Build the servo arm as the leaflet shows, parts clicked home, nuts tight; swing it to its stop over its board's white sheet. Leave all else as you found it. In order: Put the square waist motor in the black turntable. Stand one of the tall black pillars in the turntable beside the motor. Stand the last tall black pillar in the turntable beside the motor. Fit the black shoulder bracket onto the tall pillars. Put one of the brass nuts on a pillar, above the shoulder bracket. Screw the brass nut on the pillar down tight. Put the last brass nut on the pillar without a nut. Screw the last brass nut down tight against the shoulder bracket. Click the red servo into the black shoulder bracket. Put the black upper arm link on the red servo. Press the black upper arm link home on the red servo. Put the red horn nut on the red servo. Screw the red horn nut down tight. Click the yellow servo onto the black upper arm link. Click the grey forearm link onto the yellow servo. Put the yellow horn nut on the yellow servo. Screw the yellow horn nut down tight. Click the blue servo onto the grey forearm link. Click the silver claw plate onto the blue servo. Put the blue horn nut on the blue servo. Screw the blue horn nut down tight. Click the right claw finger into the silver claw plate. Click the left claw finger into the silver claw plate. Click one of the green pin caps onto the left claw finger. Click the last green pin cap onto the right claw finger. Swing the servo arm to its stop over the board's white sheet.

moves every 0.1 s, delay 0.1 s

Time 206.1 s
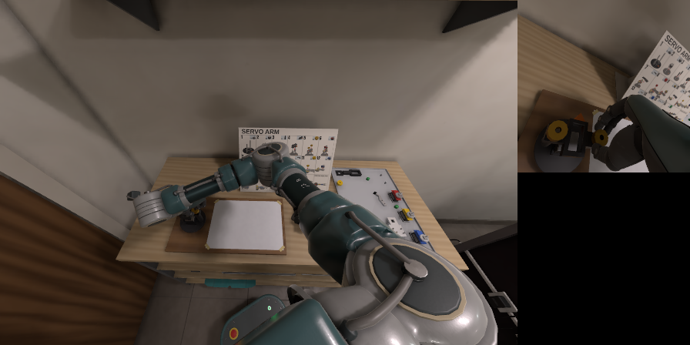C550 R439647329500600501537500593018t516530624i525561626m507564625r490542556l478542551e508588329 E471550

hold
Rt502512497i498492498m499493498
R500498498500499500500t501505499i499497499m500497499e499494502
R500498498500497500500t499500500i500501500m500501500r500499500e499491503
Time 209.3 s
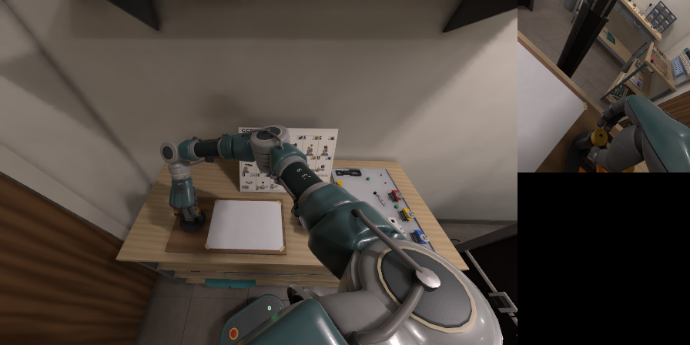C550 R439647329499600499522500403030t515524625i523570625m506569626r490541566l479539559e505578331 E471550

hold
hold
hold
hold
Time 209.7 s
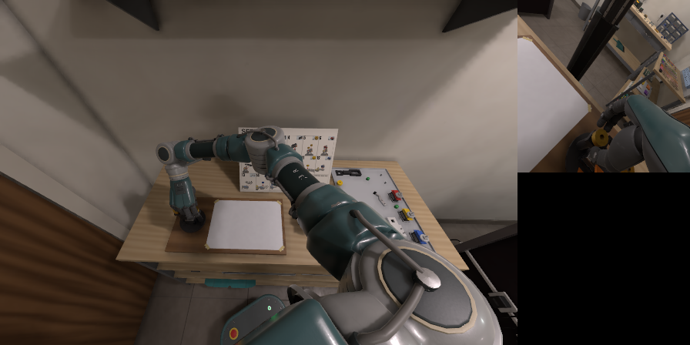C550 R439647329500600500524500403030t515524625i523570625m506569626r490541566l479539559e504577331 E471550

hold
R499500499
hold
R499500498
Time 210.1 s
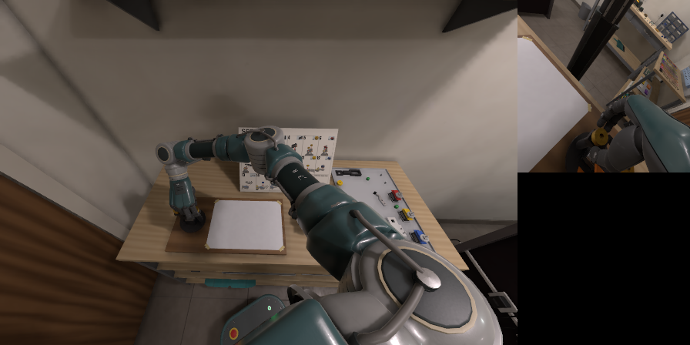C550 R439647329500600500524500403030t515524625i523570625m506569626r490541566l479539559e503577331 E471550

R499499498500499500500
hold
Rt500505500i500495500m500495500
R500500498i500490500m500494500
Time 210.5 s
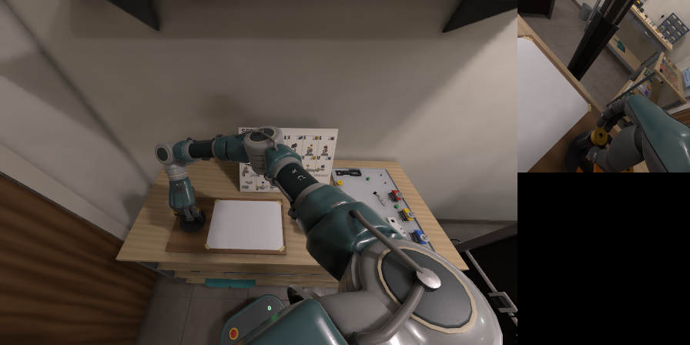C550 R439647329500600500525500403030t515525625i523570625m506569626r490541566l479539559e503577330 E471550

Rt500505500i500495500m500494500
Rt500505500i500500499
Rt500503499i500497499m500498499
Rt500508498i499493499m500496498r500500498l500500499
Rt501509497i499491498m500494497r500500497l501500497
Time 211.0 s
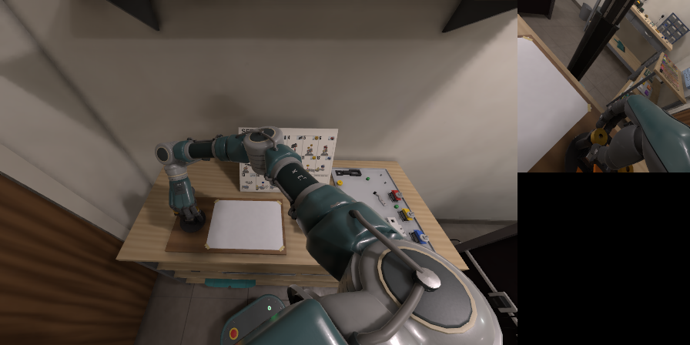C550 R439647329500600500525500403021t515529625i524566626m506565626r490541566l479539559e503577330 E471550

Ri499492498
R500499499500509500500t501510497m500494498r500500497e506498503
R500499499500529500500r500500497l501501497
R501499499500546500500t501511497e545502512
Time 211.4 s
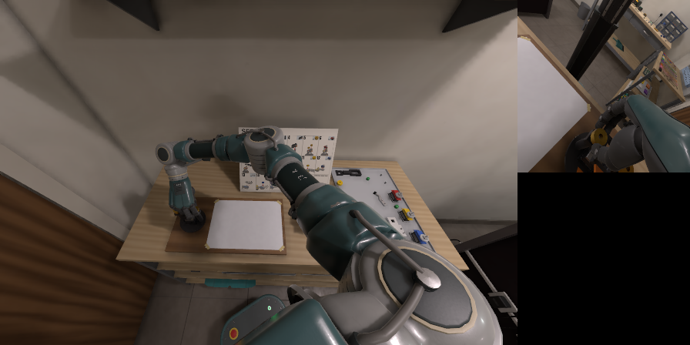C550 R439647329500600500520500402019t515530624i524564626m507563625r490541563l479539557e504577331 E471550

R501499498500553501500t501512497i498492498m499494498r500500497
R501499498500554501500t502513497i498491498r499500497l500500498e552498509
R501499498500552501500t503514496m500493497l500500498
R500500498500548501500r500501497e536486505
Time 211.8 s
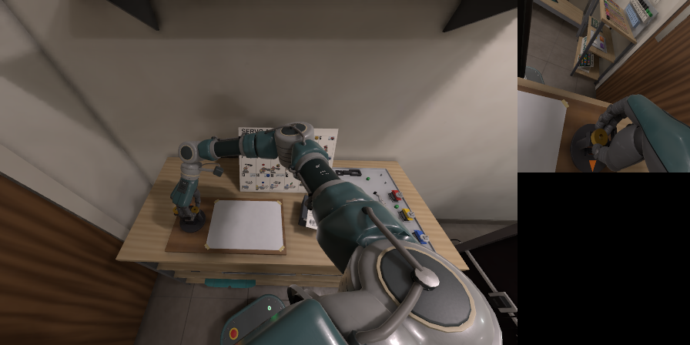C550 R439647329500600501449501414019t514530624i524563626m506563625r490541560l479540554e524577336 E471550

R500500498500543501500t504514496r500501498l500501499
R501499498500538500500l500501499
R501499498500532500500
R501500498500528500500t504514496i498491497r500501499l500501499e506489501
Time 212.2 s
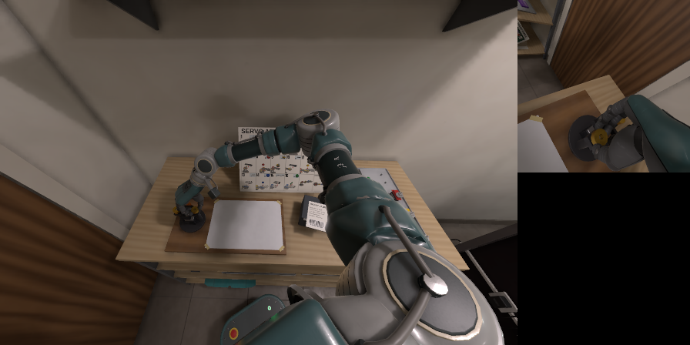C550 R439647329501600501405501469019t514530624i524563626m507563625r490541557l479541552e536567338 E471550

R501500497500527500500
R501500497500527500500
R500500496500530500500
R500500496500535500500
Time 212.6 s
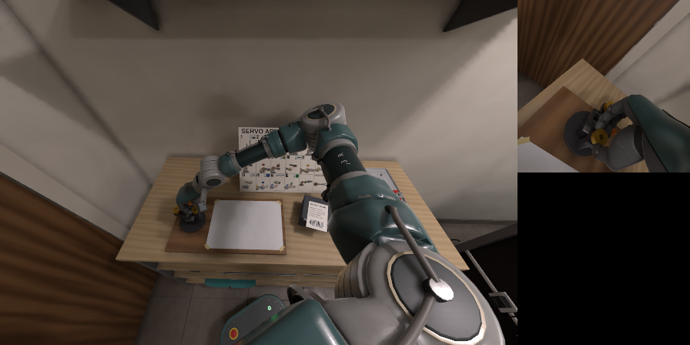C550 R439647329500600500400500510018t514530624i524564626m507563625r490542556l478542551e539569337 E471550

R499500497501542500500
R499499497501548500500e484529494
R498499497501551500500
R498499497501553500500e462524492
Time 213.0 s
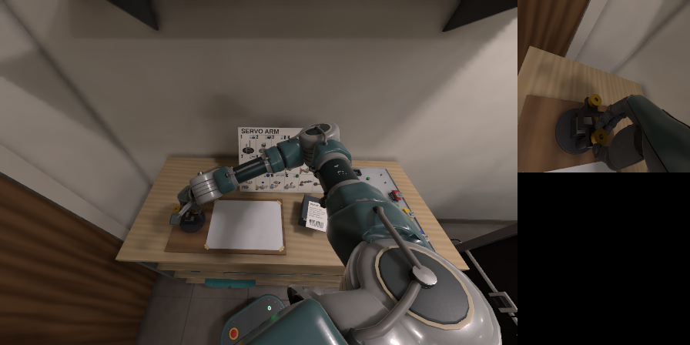C550 R439647329500600500421500561019t515530624i524564626m507563625r490542556l478542551e536579336 E471550

R498499497500554500500t505514496m499493498r499501499
R497499498500554500500e454523486
R497498498501555499500
R498499498501551499500e458516483
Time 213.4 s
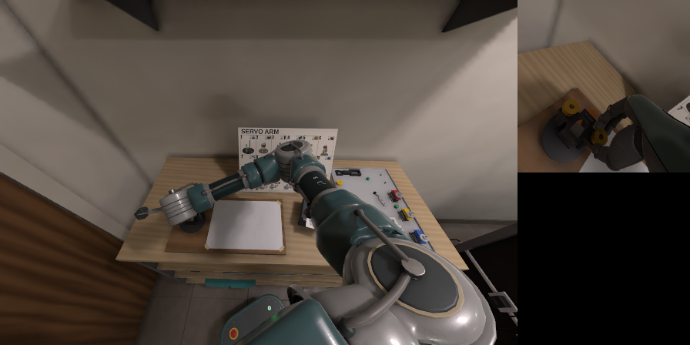C550 R439647329499600500488500599018t515530624i524563626m506563625r490543556l478542551e520590331 E471550

R498499497501532499500
hold
R498498498500502500500
hold
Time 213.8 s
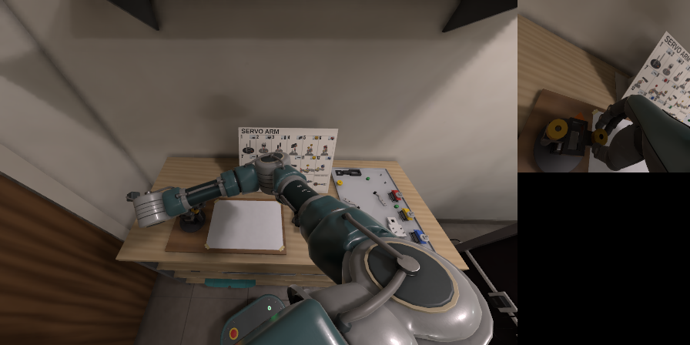C550 R439647329500600501536499593018t515530624i524564626m506563626r490543556l478542551e509594326 E471550

Rt503511497i499493498m500495498
R498498498500499500500t501504499i500498499m500498499e499493503
R498497498500496500500t500499500i500501500m500501500e500487506
R498497498500489500500t500498500i500501500m500501500e504484508
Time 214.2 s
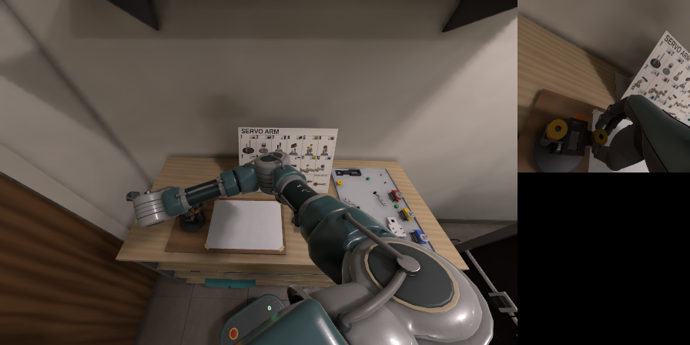C550 R439647329500600501536499593019t515530624i524564626m505563626r490543556l478542551e509593327 E471550

R499497498500481500500t500498500i500502500m500501500
R500497499500468500500t500497500i500502500m500501499
R500498499500457500500t500496500i500505500m500504499r500499501l500499501
R501499498500452500500i499504500m501504499r500499502
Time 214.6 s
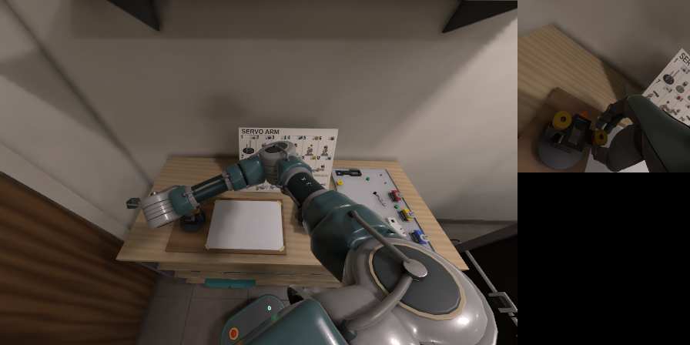C550 R439647329500600501507499600024t515528624i524566626m505567626r490543556l478542551e514587331 E471550

R501499498500451500500i499502500m501503500r500498506l501498505
R501499499500451500500r500499504l501499504e540480509
R501500499500450500500m500499500
R500500499500451500500r501498503l501498503e527476505
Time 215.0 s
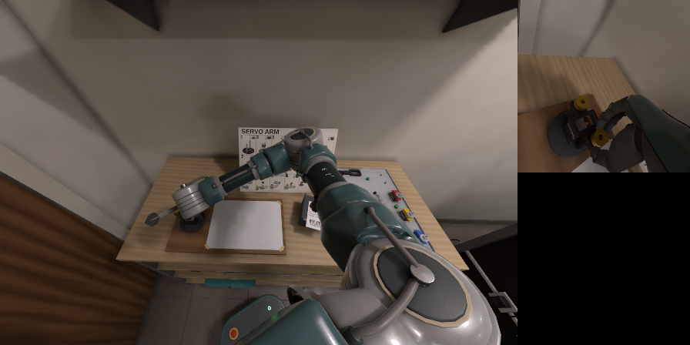C550 R439646329501600501439500579030t515525624i524570626m506570625r490541561l479540555e530579336 E471550

R500500500499453501500r500498503l501499503
R500499500499460501500r500499503
R500499500499467501500r500500502
R500500500500471500500l500500501
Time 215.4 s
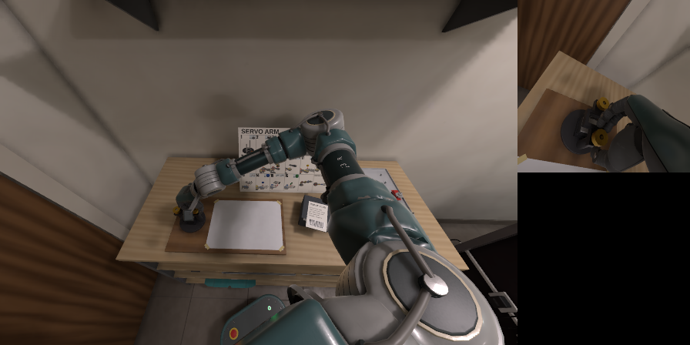C550 R439647329501600501402501522030t515525624i523569626m506569625r490539564l479538558e538569338 E471550

R500499501500474500500r500501501l500500501
R499499501500476500500r500501501e497502500
R499499500500476501500e505524498
R500500498500471500500e505542495
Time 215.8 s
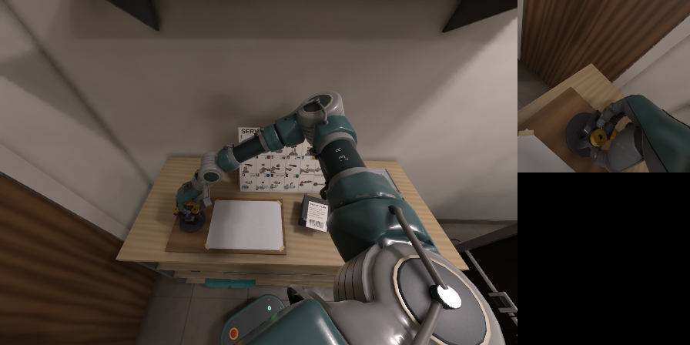C550 R439646329501600501402501481030t515525624i523569626m506569625r490540565l479539559e535562339 E471550

R499499498500464500500e495545493
R499500498500460500500
R499501498500455500500
R498501498500452500500
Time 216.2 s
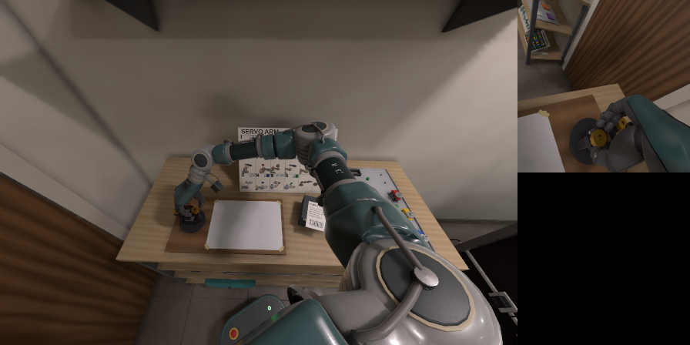C550 R439646329500600500423500436030t515525624i523569626m506569625r490540566l479539559e533578336 E471550

R499501499500451500500e452503494
R500501499501450500500
R500501499501450500500
R499501499501458499500
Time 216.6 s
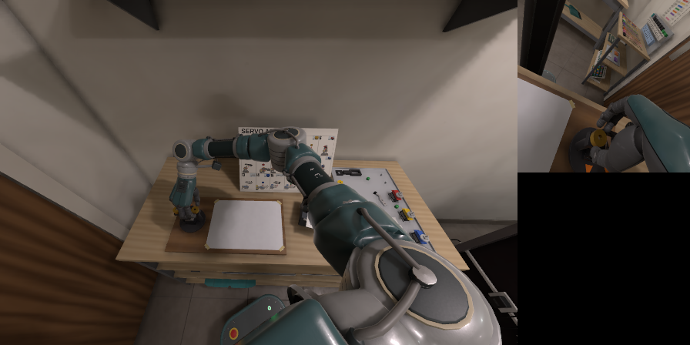C550 R439646328499600499486499401030t515525624i523569626m506569625r490540566l479539559e515580333 E471550

R499500500502477499500
hold
hold
hold
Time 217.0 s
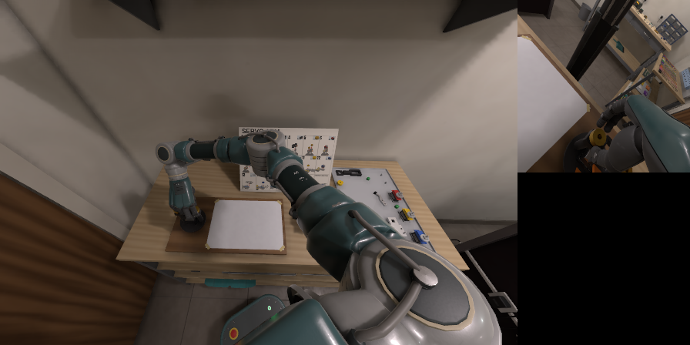C550 R439647329499600500525500403030t515525624i523569626m506569625r490540566l479539559e504580330 E471550

hold
Rt500501500i500497499m500498500
Rt500507500i500493499m500495500
Rt500510500i500494500
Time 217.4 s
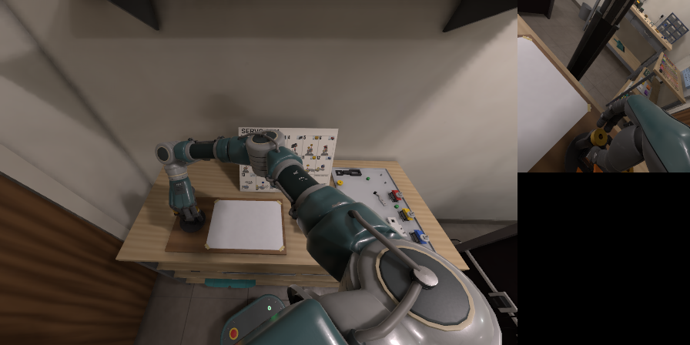C550 R439647329500600500524500403029t515525624i523569626m506569625r490540566l479539559e504579330 E471550

Rt500504500m500495500
Rt500499500i500501500m500495500
R500500498t500501500i500499500m500499500
Rt501508498i500495499m500499499e496497500
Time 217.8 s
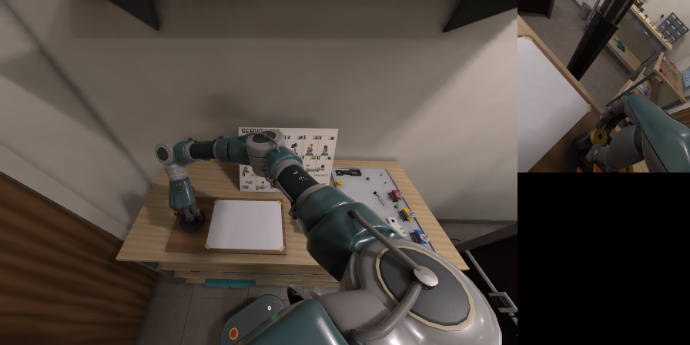C550 R439647329500600500524500403022t515528625i524566626m506563626r490540566l479539559e504579330 E471550

Rt501514497i499493499m500497498r500500497l500501498
R500500499500501500500t501511497l501500497
R501500498500518500500t501511497i499493498m500496498
R501500498500539500500r500500497l501501498
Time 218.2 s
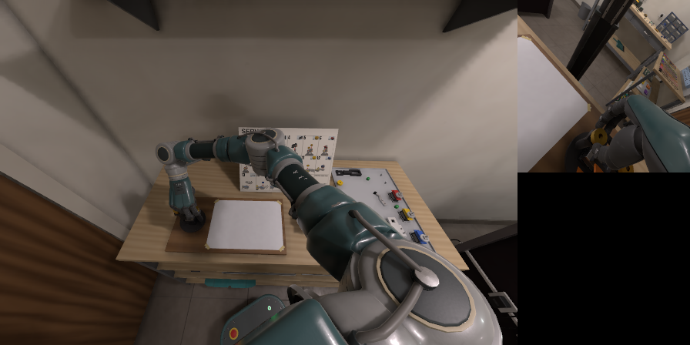C550 R439647329500600500521500402019t515530624i524564626m506563625r490540563l479539557e504579330 E471550

R501500499500550500500t502513497m500496499l500500498e546504511
R501500499500552500500t503515496i499493498m500495499r500500497l500500498
R500500498500551500500t504515496m500494498r500500497l500500498e547497507
R500500498500550501500l500501498
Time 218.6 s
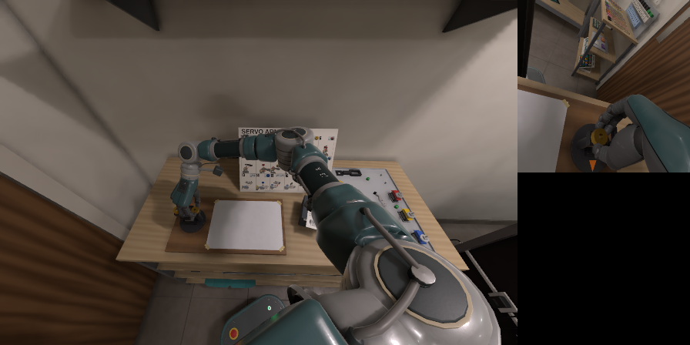C550 R439647329501600501450501413018t513531624i524564626m506564625r490540560l479539555e522580335 E471550

R500500498500546501500i498492498r500501497l500501498
R501500497500542501500l500501498
R500500497500536501500e516483503
R500500497500532500500t505515496r499501499l500501499
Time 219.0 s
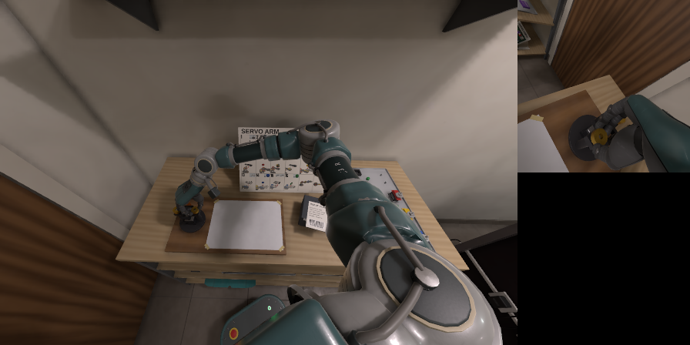C550 R439647329501600501407501463018t513531624i524564626m506563625r491541557l479540552e537576336 E471550

R500500497500530500500
R500501497500530500500
R500500496500532500500i499492497r500502499
R499500496501535500500
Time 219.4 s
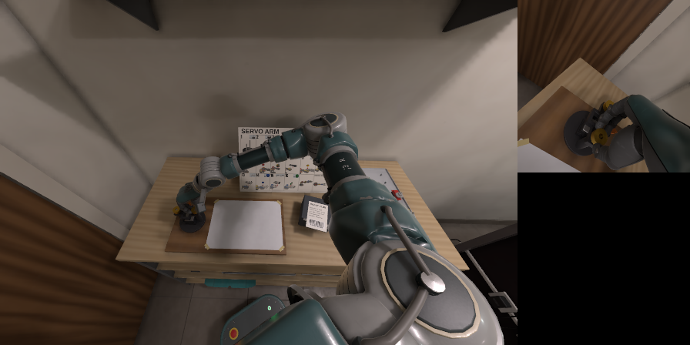C550 R439647329501600500400501509018t514531624i524564626m506563625r490541556l478541551e540572337 E471550

R499500497501541500500
R498500497501546500500
R497500497501549500500e474526493
R497499497501552500500
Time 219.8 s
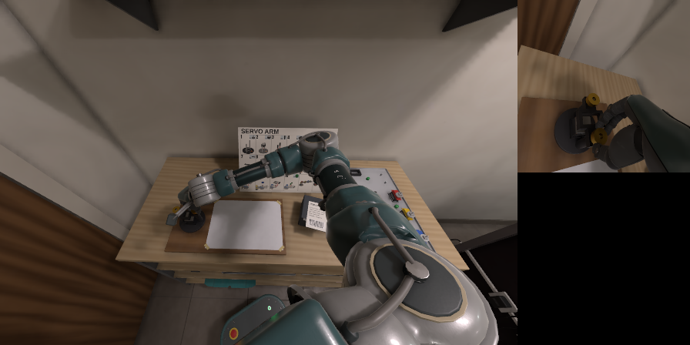C550 R439647329500600500425500566018t514531624i524564625m506563625r490543556l478541551e538583335 E471550

R497499498501553500500e458524489
R497499498501553500500
R497499498501553500500e454521483
R497499498501552500500e456516482
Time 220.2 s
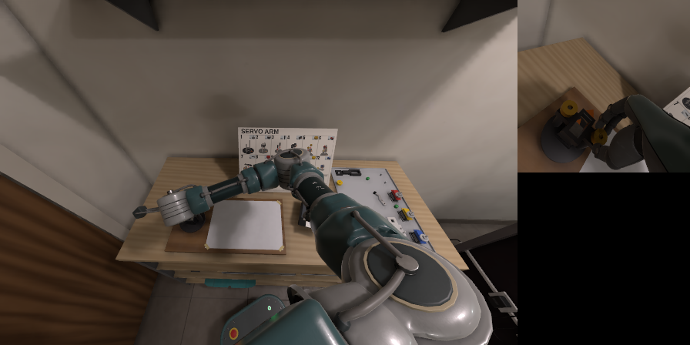C550 R439648329500600500494500600018t514531625i524564625m506563625r490543556l478541551e522594330 E471550

R497499498501537499500
R497499499501516499500
Rt506515496i498491498e495497500
hold
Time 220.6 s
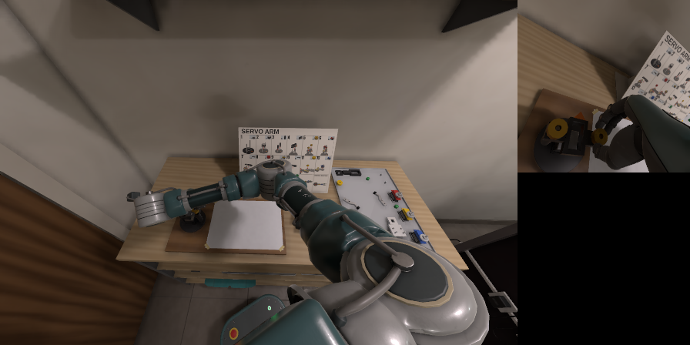C550 R439648329500600501537499593018t514531624i524564625m506564625r490543556l478541551e510598325 E471550

R498499499500500500500
Rt505513496i499492498m500495498
R497498499500499500500t502506499i500496499m500498499
R497498499500498500500t499500500i500500499m500501500e499493504
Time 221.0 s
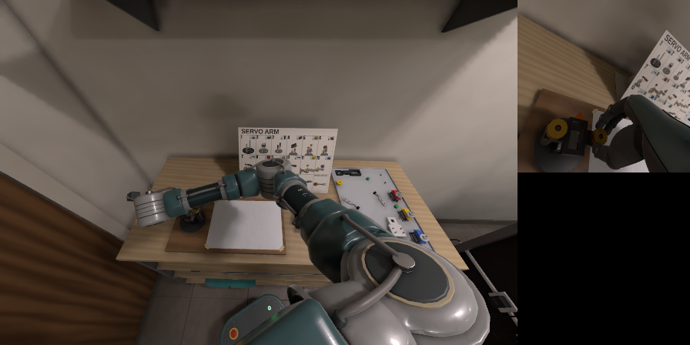C550 R439648329500600500537500593019t515531625i524565626m506564625r490543556l478541551e509598325 E471550

R498497499501492500500t500499500i500501500e502485509
R498497499501484500500t500498500i500502500m500502500
R499497499500470500500t501498500i500502500m500502500
R500498498500456500500t501496500i500504500m500503500e534479517
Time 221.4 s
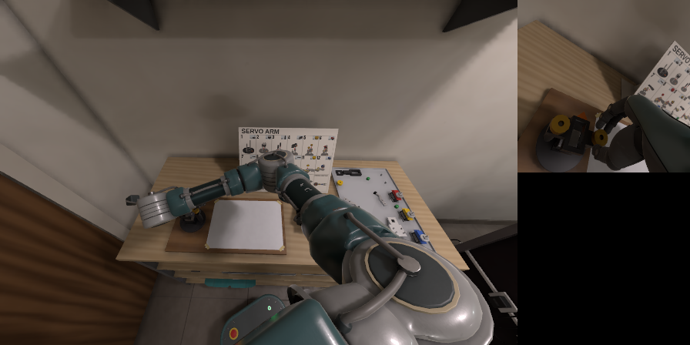C550 R439647329500600501519499598023t514528625i524566626m506567626r490543556l478541551e512593328 E471550

R501499498500448500500t501495500m500504500r500498504l500499502e543481515
R501499499500446500500t500497500i500502500m500503500r500499504l500498505
R501499499500446500500m500501500r500498507l500499504
R501499499500446500500m500499500e538475508
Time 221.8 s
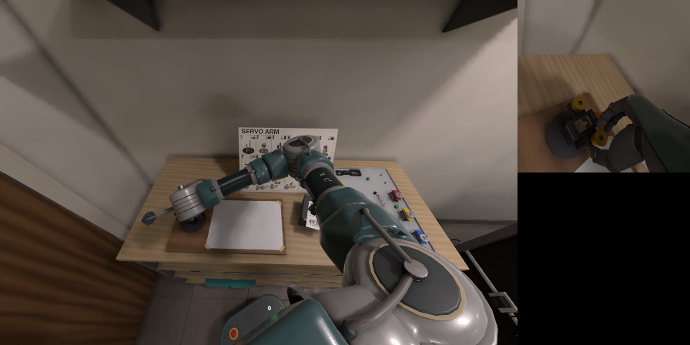C550 R439647329500600501446500584031t515524625i524570626m506570626r490542559l478540554e528586334 E471550

R501500499500449500500r500500504l501500502
R500500500499455500500t501500500r500500502l500500502
R500500500499460500500r500500502
R500499500500466501500l500500502e498471505
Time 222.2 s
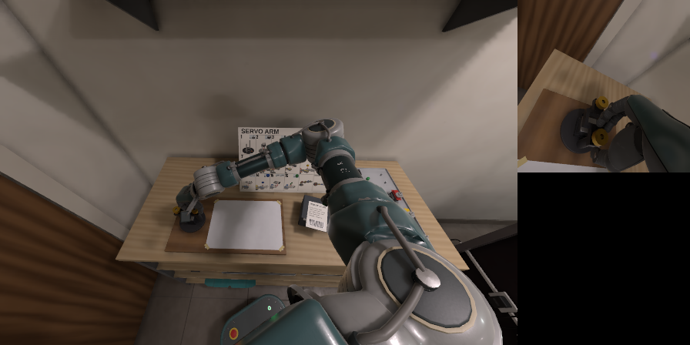C550 R439647329502600501404501526031t515524625i524570626m506569626r490541564l478540557e539575337 E471550

R500499500500471501500r500500502
R499499501500473500500e492487502
R499499501500473500500l501500501e497507499
R499499499500472500500e499524497
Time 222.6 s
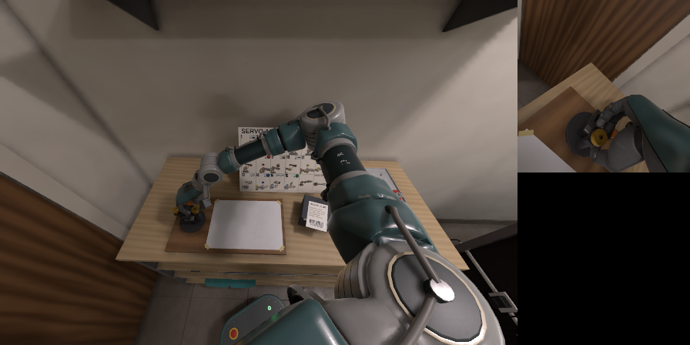C550 R439647329501600501403501477031t515524625i524570626m506569626r490541566l478540559e537567338 E471550

R499500498499471500500l500499501e497533495
R499500498499467500500e490533494
R499500498500459500500
R499501498500452500500
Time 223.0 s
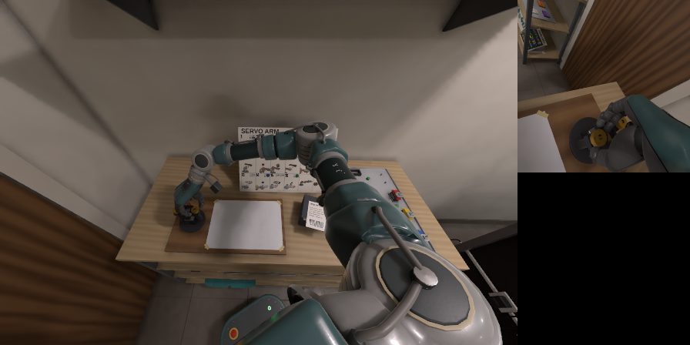C550 R439646329501600500421501438031t515524625i524570626m506569626r490541566l478539560e535577336 E471550

R498501499500448500500
R499501499501446500500e446500492
R500501499501445500500
R500500499501450499500
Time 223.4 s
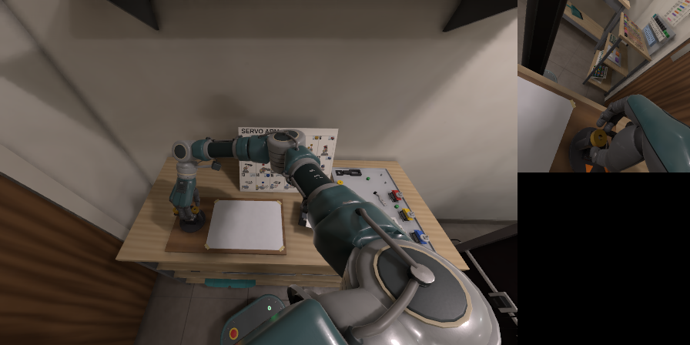C550 R439647328499600500488500401031t515524625i524570626m506569626r490541566l478539560e517581333 E471550

R500500499501470499500
hold
R501500500501499499500
hold
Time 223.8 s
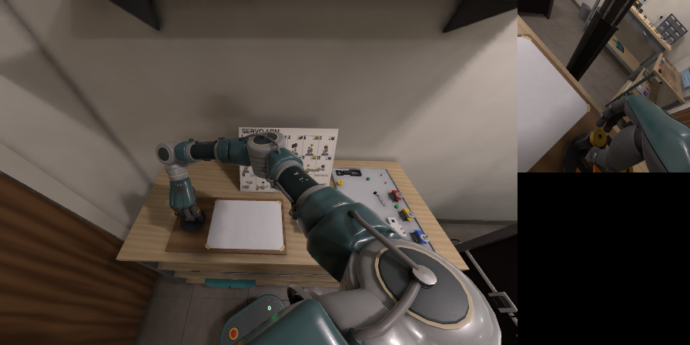C550 R439647329499600499524500403031t515524625i524570626m506569626r490541566l478539560e505581330 E471550

R500500499
hold
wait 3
Rt500505500i500495500m500496500
R500500499t500507500i500494500m500495500
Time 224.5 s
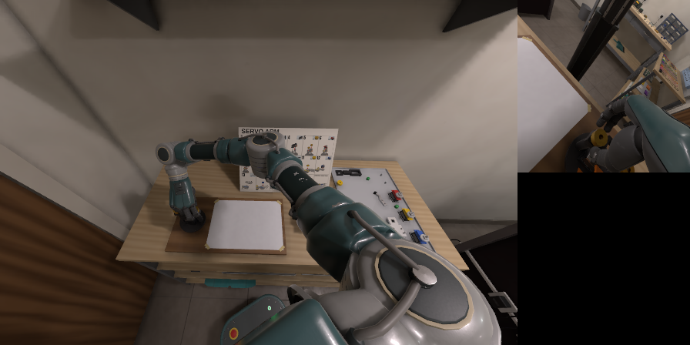C550 R439647329500600500524500403031t515524625i524570626m506569626r490541566l478539560e504580330 E471550

Ri500494500m500494500
Rt500501500i500493500m500494500
Rt500503499i499498499m500499499
Rt500509497i499496498m500497498r500500499l501500499
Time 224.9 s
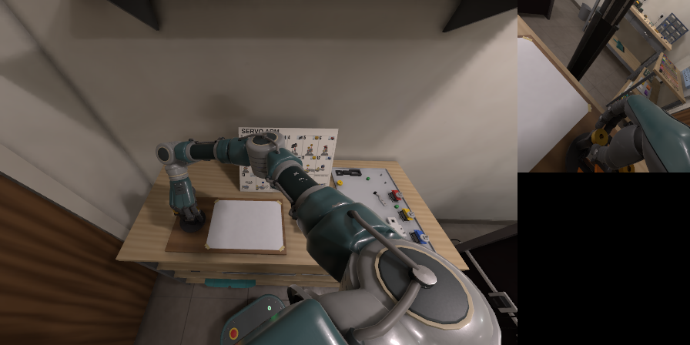C550 R439647329500600500524500403021t515528625i524564626m506565626r490541566l478539560e504580330 E471550

Rt501516496i499495498m500496498r500500497l501500497
Rt501517495i499493498m500493497
R500499498500505500500r500500497e502497502
R500499498501524500500r500500497l501501497e521499507
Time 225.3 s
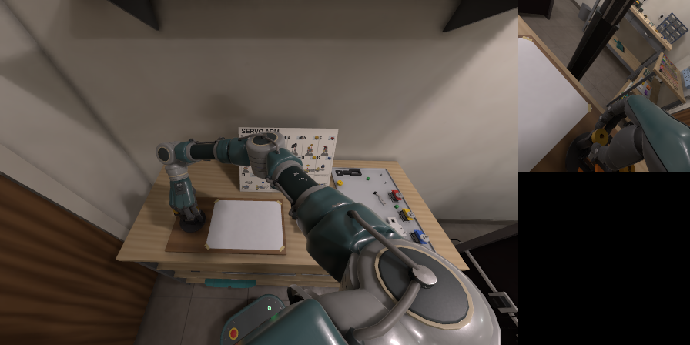C550 R439647329500600500523500403019t516530624i524563625m506564625r490541564l479539557e505580330 E471550

R500499498501543500500
R501499499500551501500r500500497e549504511
R500499499500552501500r500500497l500500498
R500499499500551501500
